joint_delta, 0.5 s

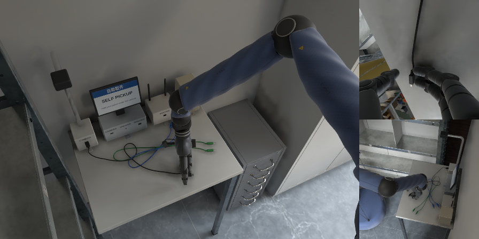R joints 95 20 -137 89 -47 28 -168, 692 -120 11, -37 11 -92, 76 -53 -37, 35, tips 0 -60 177, 15 -4 167, -15 0 170. Torso joints 877. Base. Camera 166 247 1166, 53 -33 -78, -51 -86 2

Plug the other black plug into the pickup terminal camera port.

R500493498499496503499499t500499500i500500500m500499499 B500500500
